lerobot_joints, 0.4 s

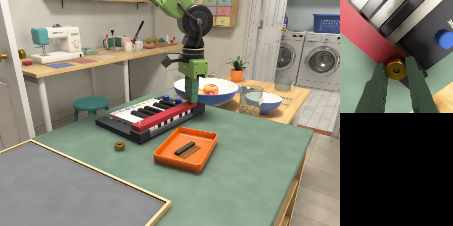R joints -14 43 86 0 51 169, 925 213 889, 0 0 -100, -42 91 0, 25. Torso joints 531. Camera 910 -559 1158, -6 93 -37, 100 7 1
{"j1.pos": -13.8, "j2.pos": 43.0, "j3.pos": 86.0, "j4.pos": 0.2, "j5.pos": 51.0, "j6.pos": 168.6, "grip.pos": 24, "t1.pos": 530.7}

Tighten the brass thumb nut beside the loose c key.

{"j1.pos": -13.8, "j2.pos": 42.9, "j3.pos": 86.0, "j4.pos": 0.2, "j5.pos": 51.1, "j6.pos": 168.7, "grip.pos": 38, "t1.pos": 530.8}
